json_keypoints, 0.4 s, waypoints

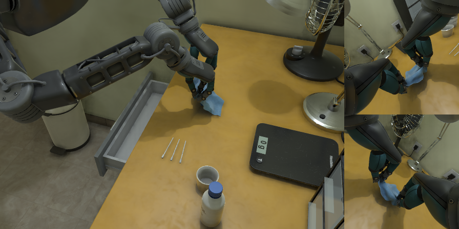R 610 -55 978, -4 4 -100, 83 56 -1, 0, tips 15 39 125, 21 52 126, 3 51 125, -12 47 122. L 581 33 978, 0 -5 -100, -100 0 0, 0, tips 16 -37 126, 22 -51 126, 4 -53 126, -12 -47 121. Base. Camera 865 -679 1561, -34 62 -71, 88 48 0
{"right": {"points": [614.7, -60.1, 1097.3, 602.2, -60.6, 977.6, 618.7, -49.3, 977.5], "thumb": [14.8, 38.8, 125.2], "index": [21.0, 52.0, 126.1], "middle": [3.4, 51.4, 125.2], "ring": [-12.3, 46.8, 122.1]}, "left": {"points": [581.0, 39.0, 1098.3, 570.9, 32.9, 978.5, 590.9, 32.9, 978.5], "thumb": [15.7, -37.1, 126.0], "index": [21.9, -51.0, 125.9], "middle": [4.2, -52.9, 126.3], "ring": [-12.4, -47.1, 121.4]}, "base": [0.0, 0.0, 0.000]}

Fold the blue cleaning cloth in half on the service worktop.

{"right": {"points": [615.8, -80.3, 1145.9, 603.4, -79.8, 1026.1, 620.6, -69.6, 1026.1], "thumb": [15.9, 53.8, 120.3], "index": [20.2, 44.0, 123.0], "middle": [3.8, 48.2, 123.6], "ring": [-12.3, 47.6, 122.0]}, "left": {"points": [585.0, 33.1, 1147.0, 574.8, 27.4, 1027.2, 594.8, 26.4, 1027.2], "thumb": [16.3, -53.9, 120.5], "index": [20.3, -40.8, 122.7], "middle": [4.6, -48.1, 123.3], "ring": [-12.3, -47.3, 121.1]}}
